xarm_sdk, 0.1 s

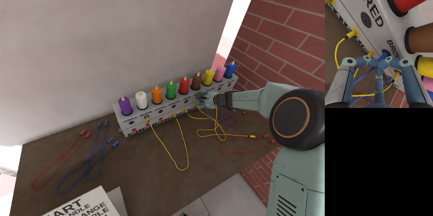R 618 316 125, 41 55 -72, 91 -21 36, 0, tips 0 -9 134, 4 3 130, -8 6 134. Base. Head 30 51. Camera 37 247 714, 54 32 -78, 51 -86 0
arm.set_servo_cartesian([617.8, 316.2, 125.4, 153.7, -36.3, 93.2])
arm.set_gripper_position(1)
arm.move_thumb(0.0, -9.5, 133.6)
arm.move_index(4.0, 2.5, 130.3)
arm.move_middle(-8.4, 5.8, 134.0)
base.move(0.0, 0.0, 0.0)
head.move(30.4, 51.0)

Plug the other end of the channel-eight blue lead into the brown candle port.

arm.set_servo_cartesian([624.1, 325.3, 125.8, 153.5, -36.4, 93.3])
arm.set_gripper_position(71)
arm.move_thumb(0.0, 8.6, 119.1)
arm.move_index(-14.4, -7.9, 112.9)
arm.move_middle(14.7, -8.2, 110.0)
base.move(0.1, 0.2, 0.0)
